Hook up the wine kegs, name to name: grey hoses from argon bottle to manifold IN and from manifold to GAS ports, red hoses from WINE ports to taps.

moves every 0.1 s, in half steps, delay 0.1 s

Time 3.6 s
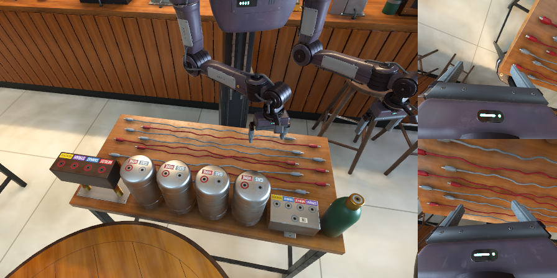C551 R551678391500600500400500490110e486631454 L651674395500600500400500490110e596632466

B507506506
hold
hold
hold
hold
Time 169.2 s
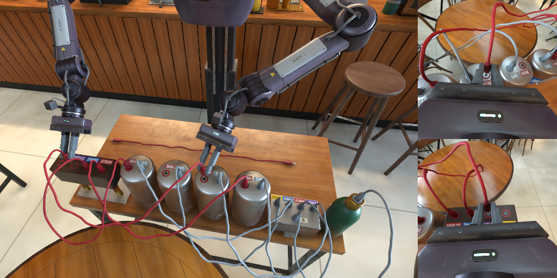C551 R382654359487557419401500516015e376567476 L491651341458558430415500552015e592577402

R502514502 L502518502
R503512504 L503514504
R503514504 L503514504
R502514502 L502514502
R502516502 L502516502e489502496
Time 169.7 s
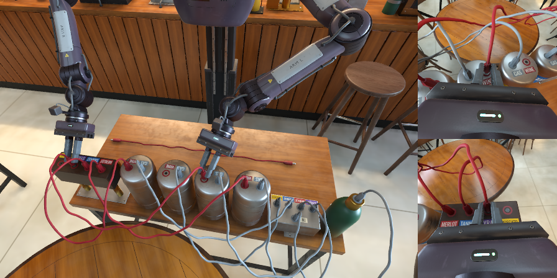C551 R382659359487557419401500516015e377569472 L491656341458557430415500552015e590579402

L502516502
hold
hold
R505510503 L503510504
R505524507504500499500 L505524507504502499500
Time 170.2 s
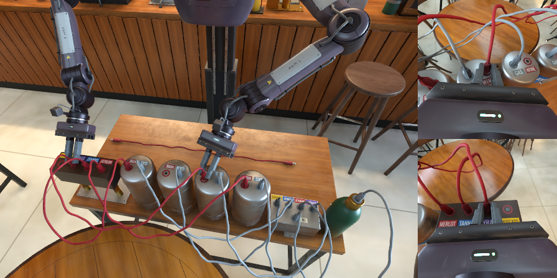C551 R382660359486556419401500516015e378570471 L491657341457556429415500552015e589579402

R508540511506500499500 L506540513506502497500
R509546515508498499500 L509548515507500495500
R511548516 L509550517
R511544516512498498500 L509546517
hold
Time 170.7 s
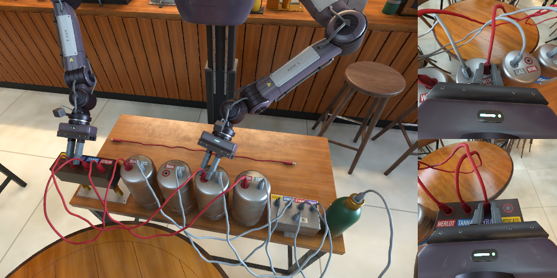C551 R382661359485555418402500517015e378571470 L491658341457555428414500551015e588581402

hold
R509542515 L509542515
R506526509510496498500 L506526509509502494500
R503508504 L503510504507502495500
R502500502508498497500 L500502502505502495500
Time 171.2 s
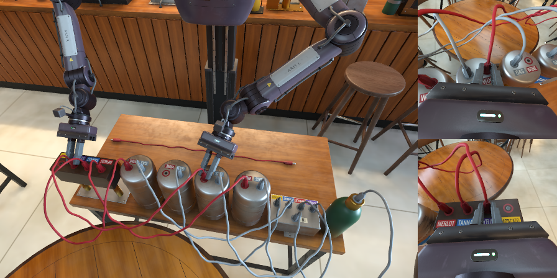C551 R382661359486555418401500517015e378572470 L491658341457555429414499552015e588581402

R502494502 L502496502e499488496
R502494502500500500500 L503494504
R502494502500500500500
hold
hold
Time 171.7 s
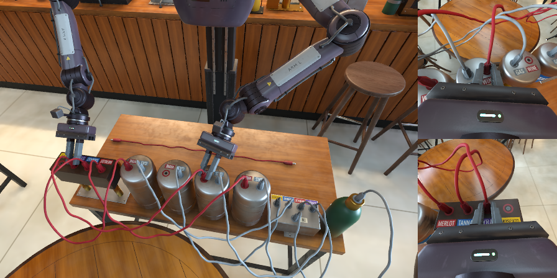C551 R382661359487558419401500516015e378570472 L491658341457558430415500552015e589580402

R502494502498500500513 L503494504500500500513
hold
hold
hold
hold
L505502503
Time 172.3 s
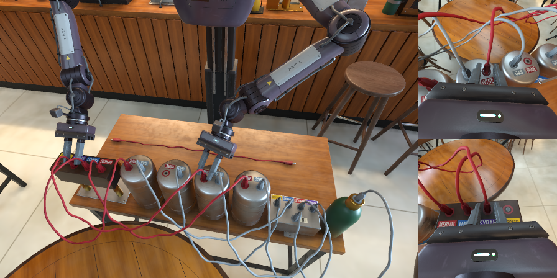C551 R382660359487557419401500516028e377570472 L491657341457558430415500552028e589579402

hold
hold
hold
R503498504
hold
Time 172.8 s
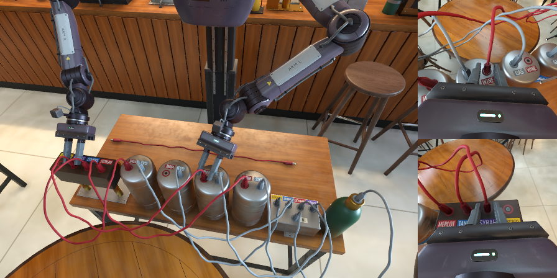C551 R382661359487557419401500516028e377570472 L491658341457558430415500552028e589579402

hold
hold
hold
L503500504
L503500504
hold
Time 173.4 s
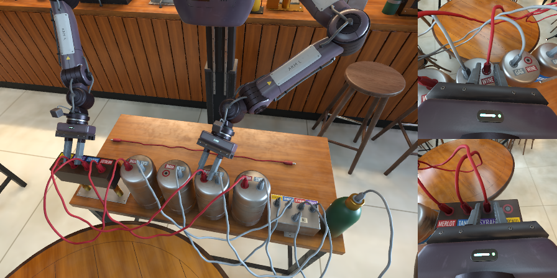C551 R382661359487557419401500516028e377570472 L491658341457558430415500552028e589579402

hold
R504486513 L510486512
R507472529 L522474525
R511460553505498503500 L542462542501504496500
R512458569510494509500 L558460555504508487500
R511470563514488514500 L561472551509514480500e550458520
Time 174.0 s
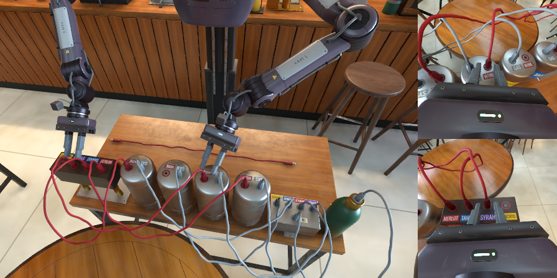C551 R383656365487558420401499516028e376567479 L495654346458559431415501553028e596577404

R508488549519484517500 L555490537512518474500
R504504534523482516500 L549504524513518471500
R503510528525482516500 L545512517513518471500
R503514528525484516500 L547516516513518469500
R503514530523482518500 L550516520513518469500
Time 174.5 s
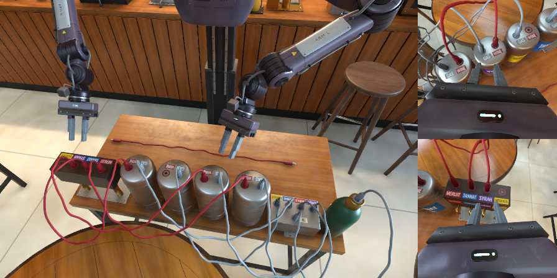C551 R384654378488570430401483500028e374562488 L510651356463574444426514566028e605568408

R503518532525482518500 L552518522513518471500
R503520532525482518500 L554522519511518472500
R505522532525482518500e502496473 L554526519511518472500e490482489
R503524532525482516500e501496469 L554526519513516471500e486482488
R501524530525480516500 L554526519513516471500
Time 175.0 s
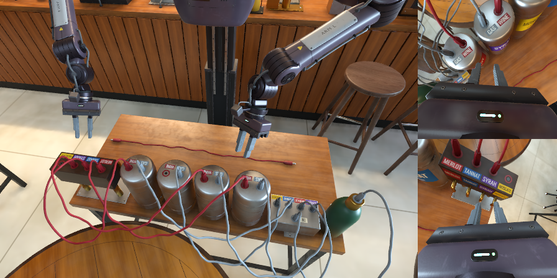C551 R385659386486583446407470477028e374561486 L523657361478588459444523580028e606563408

R502526534527480516500 L552528522511518472500
R504526536527482518500 L552528522511518472500
R504526536525482518500 L553528524512516474500
R504526536525480516500 L553528526512516474500
R504526536527480516500 L553528526512516474500
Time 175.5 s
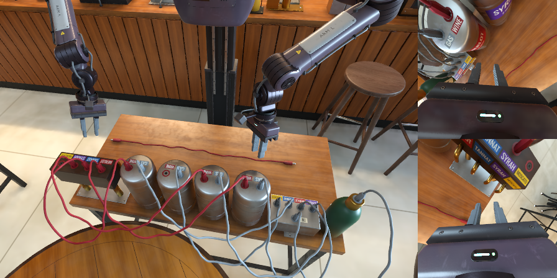C551 R385668396479592467421464451028e375562478 L539665367498596473467525591028e602562405

R504526538527480516500 L551530526510516474500
R502526538525480516500 L551532524510516474500
R502528538525480516500 L553532526510514474500
R504528538527480516500 L553530528510514474500e473506484
R505528540527480516500e514508451 L551532528510516476500
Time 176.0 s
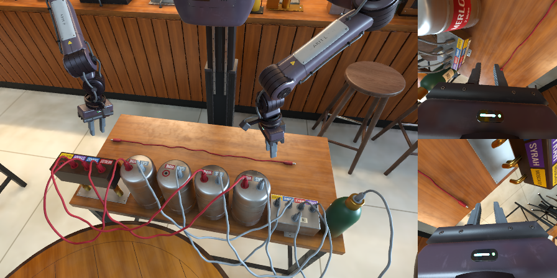C551 R385675404471594483436468430028e377563470 L552673372517597481485522596028e599564403

R505526540525480514500 L549530524510516476500
R504524536525480514500 L547530525510514476500
R502526534527480516500 L542528523510514476500
R503526530525478516500 L540528522510514476500
R503524528525478514500 L538528520510514476500
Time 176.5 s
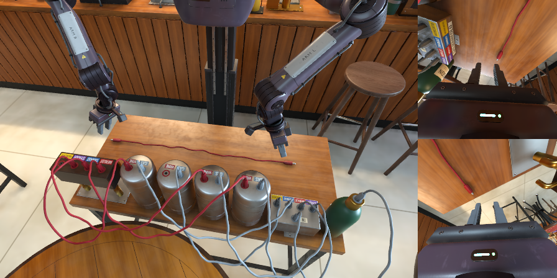C551 R386682414460592500455480413028e381567458 L564682379536592486503513599028e592567400

R503526530525478514500 L538530522510514478500
R503530530525478514500 L538532522509514478500
R504538534523482514500 L540540522507512481500
R503544530518486511500 L538548522506510485500
R502540522509490507500e523540490 L527542516
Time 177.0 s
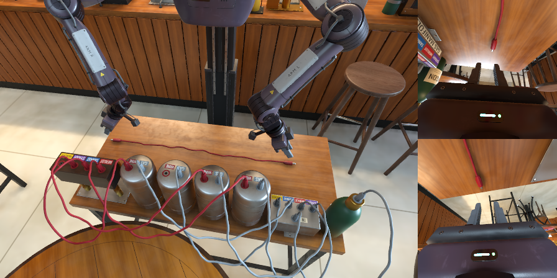C551 R386691422447584511476497403028e390575447 L575691384553584488518502598028e584575398

R502528512e511530502 L513530508502502498500e500530510
R501514508 L505514503e504522510
hold
hold
hold
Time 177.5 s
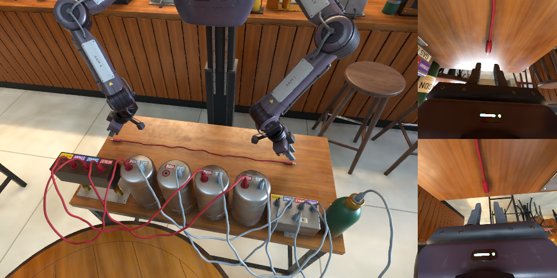C551 R387698425444582512480500402028e393581446 L579698386556582488521500598028e583582400

hold
hold
R498498502 L498498502
hold
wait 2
R500514502500498500493 L500514502500498500493
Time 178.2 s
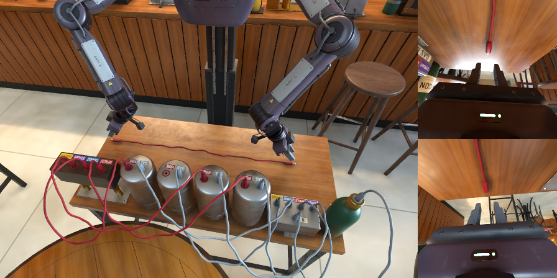C551 R386698425444582512480500402028e392581447 L578698386556582489520500598028e583582400

R498532502500496500500 L498532502e489530508
R497550505500494500500e517538503 L499548504e486546514
R499560504500492500500e519546507 L499556504500498500500e478548516
R499548504 L498546502e480538514
R500528502 L498528502e489526510
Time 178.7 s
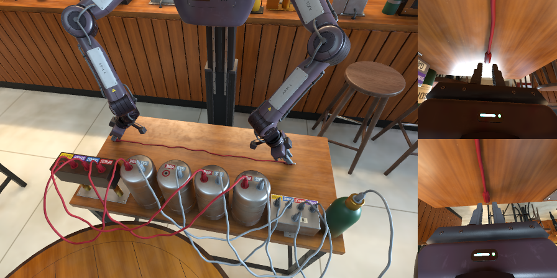C551 R386708425443582510484501401021e395588447 L578708387557582490519499598021e580590403

R500514502 L500516502e497516509
R503510504 L500510502e499512508
R502504502
L502500502
hold
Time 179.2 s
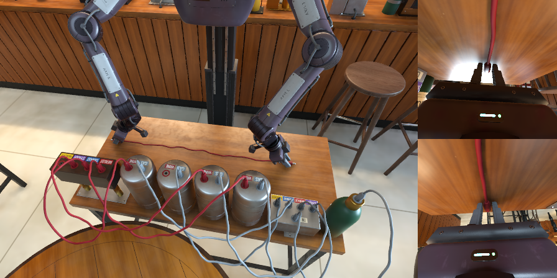C551 R386713425443582509485500401021e398591447 L578713387556582490519499598021e579594405

R500500502500500500478 L502500502500500500478
hold
hold
hold
hold
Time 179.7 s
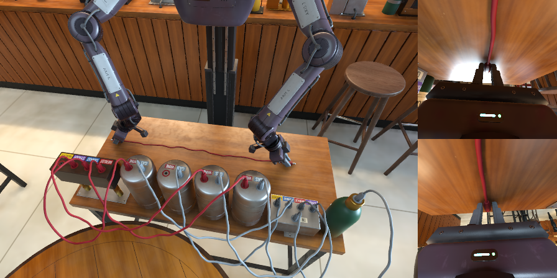C551 R386713425443582509485500401018e398591447 L578713387556582489519500598015e579594405

hold
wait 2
R502482502 L500482502
R502458500500500498500 L498458502
R501426494495502497500 L495426497497496507500
R501404494491506495500 L493406497492494513500
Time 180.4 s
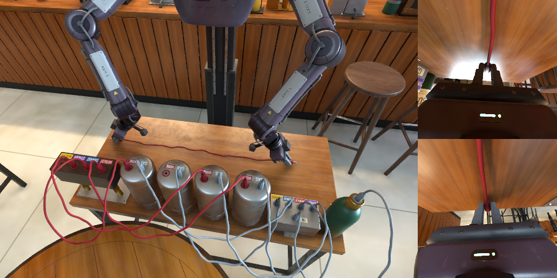C551 R386709425444582509485500401015e395588448 L577709386556582490519500598015e581592404

R502400489486512490500 L491402493487490520500
R499408484484516487500 L490410489486486527500
R499420482481518485500e461446547 L488422488485486531500
R499432482479518485500e470456548 L488432488485486533500
R499440482477520484500e473464555 L487440486485484531500
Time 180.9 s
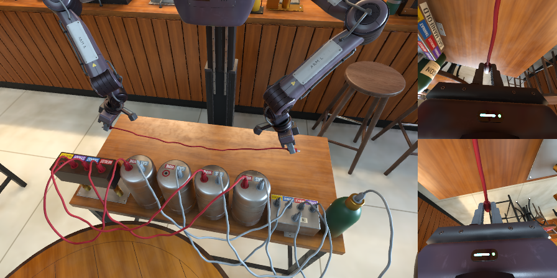C551 R386684421453588503473489404015e382571460 L575685384539591485508514599015e603574408

R497442480477520484500e477470557 L487442484485484531500
R496442476477520482500e483470554 L487442484485486533500
R498440474477520482500 L487440484485486533500
R497438472477520482500 L485438480485484533500
R495438470477520484500 L482440479487484533500
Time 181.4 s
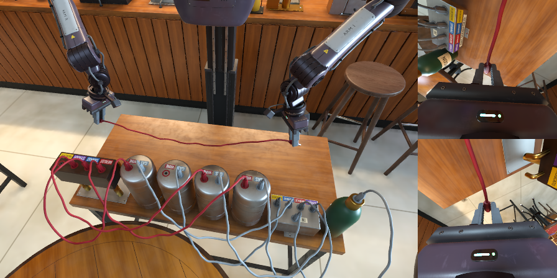C551 R385668414467594491453475415015e376562476 L571668379513596475487527596015e621564424

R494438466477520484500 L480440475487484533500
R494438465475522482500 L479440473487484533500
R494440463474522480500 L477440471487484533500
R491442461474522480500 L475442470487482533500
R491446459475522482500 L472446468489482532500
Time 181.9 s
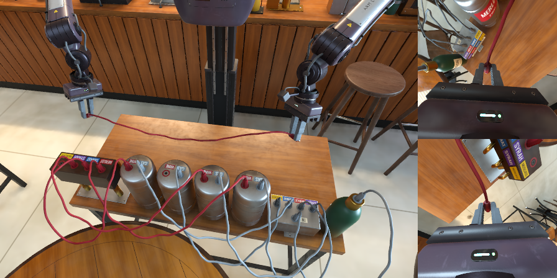C551 R384651405480595474432468434015e374559489 L565652372489592464464530588015e629559439

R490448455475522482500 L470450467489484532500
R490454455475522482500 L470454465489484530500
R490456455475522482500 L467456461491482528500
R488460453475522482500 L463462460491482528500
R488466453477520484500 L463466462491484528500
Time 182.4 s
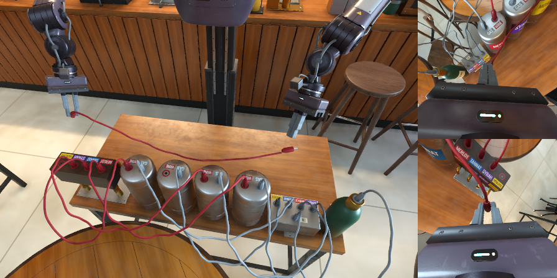C551 R381638392489589455415468458015e374557495 L557638362471582451442525577000e631558444

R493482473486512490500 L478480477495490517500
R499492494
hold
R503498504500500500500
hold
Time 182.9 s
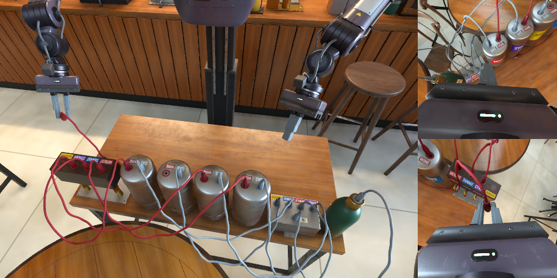C551 R379633386491584447409471470015e374557495 L551634356464576446433520571000e631558442

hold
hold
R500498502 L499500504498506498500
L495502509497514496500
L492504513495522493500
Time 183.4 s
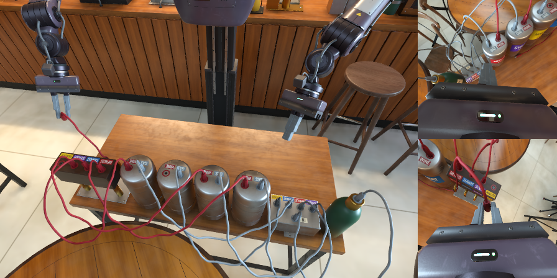C551 R379634385491584447409472470015e374557495 L551634356464576446434521572000e631558442

L489506516492528489500
L485508519492532487500
L485510519492534487500
L485510519489534486500
L485510519487532486500
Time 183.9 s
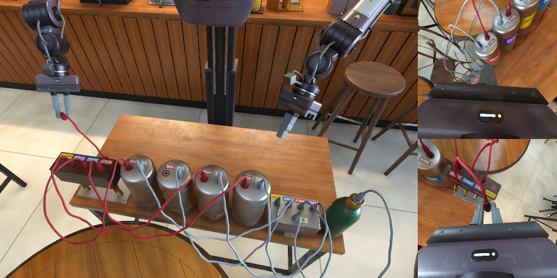C551 R379633386491584447409471470015e374557495 L548636360458577451458531585000e631559442

L483510521487532486500
L482512523487532486500
L478514526487530486500
L476514528487530486500
L475516531485530484500
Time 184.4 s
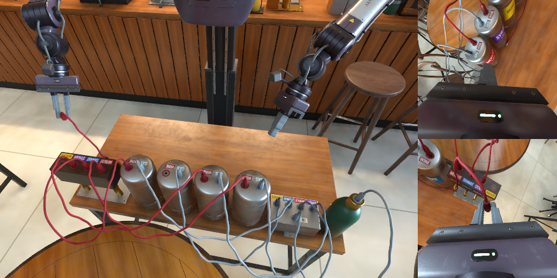C551 R379633386491584447409471470015e374557495 L542640366454577456490545589000e630560441

L473518533485530484500
L473520533485530482500
L473520531483528483500
L470522527483528483500
L468524528483528483500
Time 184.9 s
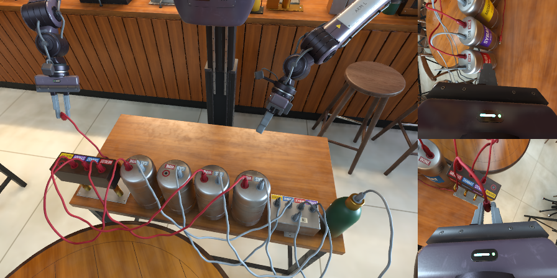C551 R379633386491584447409471470015e374557495 L535645374455578458523556579000e628562437

L468526526483526483500
L467530524483526481500e477514459
L467532520483526481500e470512452
L466532516482524479500e468520453
L464536516482524479500
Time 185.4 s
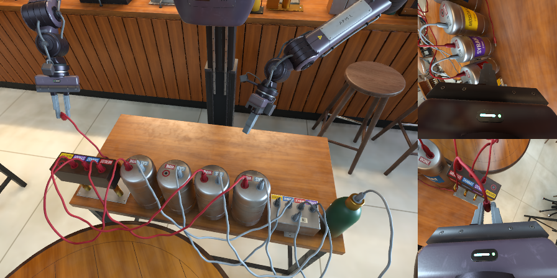C551 R379633386491584447409471470015e374557495 L525653380458579456552561560000e623565428

L464538514482524479500
L464538512482522477500
L463542510482522477500
L460544505482522477500
L460546503484520474500
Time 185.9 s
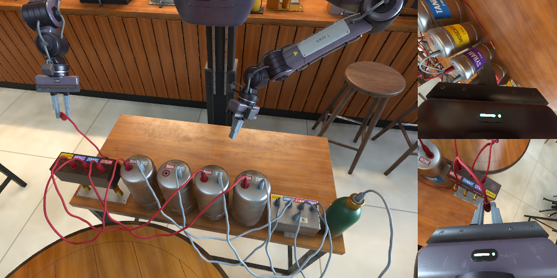C551 R379633386491584447409471470015e374557495 L515664383465580451576555536000e611574415

L460546501484520474500e421530452
L461548498484520474500
L463548494485518472500
L463548494485516472500
L464546490485516472500
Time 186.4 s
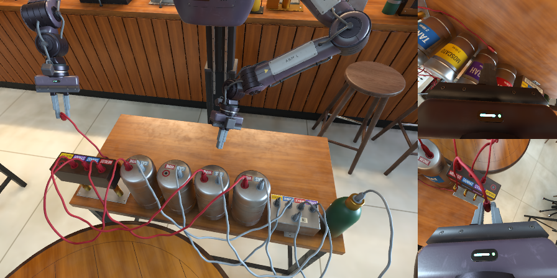C551 R379634385491584447409472470015e374557495 L503678382476580445592537512000e591583404

L467546485487518470500
L465548475489516469500
L462552466489514469500
L459556450491512473500
L459554436495508481500
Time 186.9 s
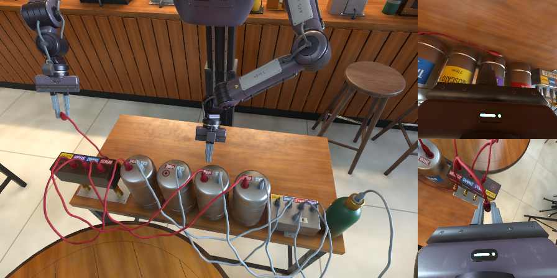C551 R379633386491584447409471470015e374557495 L492692375489577438599509494000e568593402

L468544432
L482532440
L494530463
L499534484
L501536496
